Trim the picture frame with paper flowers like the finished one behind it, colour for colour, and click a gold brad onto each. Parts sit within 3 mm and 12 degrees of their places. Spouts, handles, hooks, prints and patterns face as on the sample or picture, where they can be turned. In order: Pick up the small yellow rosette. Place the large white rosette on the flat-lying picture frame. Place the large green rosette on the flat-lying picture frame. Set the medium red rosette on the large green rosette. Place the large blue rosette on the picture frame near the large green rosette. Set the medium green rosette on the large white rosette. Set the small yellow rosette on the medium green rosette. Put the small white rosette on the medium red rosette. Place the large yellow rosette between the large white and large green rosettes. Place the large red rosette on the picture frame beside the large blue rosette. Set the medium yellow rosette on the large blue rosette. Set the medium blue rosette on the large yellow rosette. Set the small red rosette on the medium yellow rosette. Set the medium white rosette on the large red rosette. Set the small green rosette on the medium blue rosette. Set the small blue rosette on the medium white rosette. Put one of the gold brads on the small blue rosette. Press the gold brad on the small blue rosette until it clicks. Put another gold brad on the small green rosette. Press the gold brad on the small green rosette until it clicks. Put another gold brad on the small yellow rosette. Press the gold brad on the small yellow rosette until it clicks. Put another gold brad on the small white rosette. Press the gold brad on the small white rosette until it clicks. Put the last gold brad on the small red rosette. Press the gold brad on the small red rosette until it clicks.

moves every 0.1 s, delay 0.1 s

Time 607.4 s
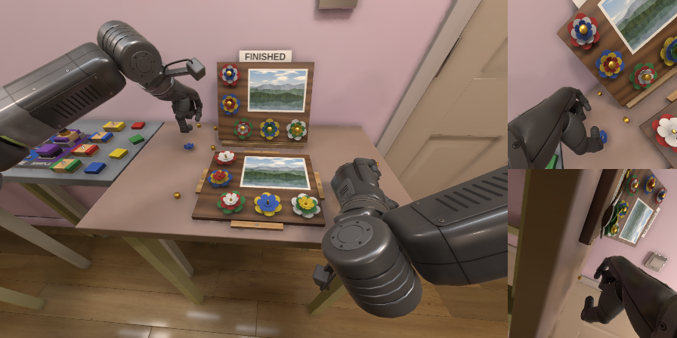C543 R561570311585537537461498592023t517521606i517574608m506544574r490540566l479540559e596508268 L459566364501600500482500402020t516478607i517429608m506456574r490459566l479461560e402540285 E503526

R502492502497505516500
R502492503497506517500
R502491503497506518500
R502491503497506518500
R502492501497506517500
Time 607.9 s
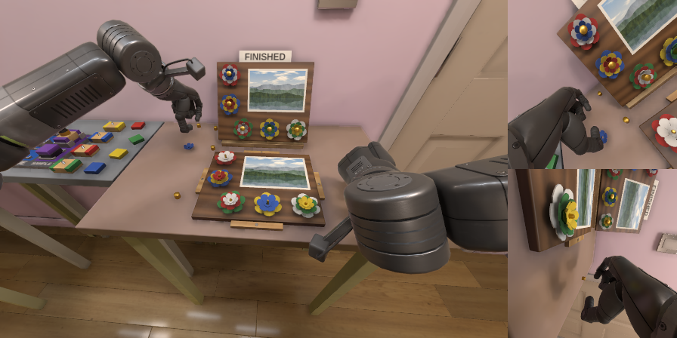C543 R561567312573563526472493596023t517521606i517574608m506544574r490540566l479540559e606511262 L459566364501600500482500402020t516478607i517429608m506456574r490459566l479461560e402540285 E503526

R502494500497506517500
R502496499497506518500
R503498497497506518500
R503499497497506517500
R502500497497506517500
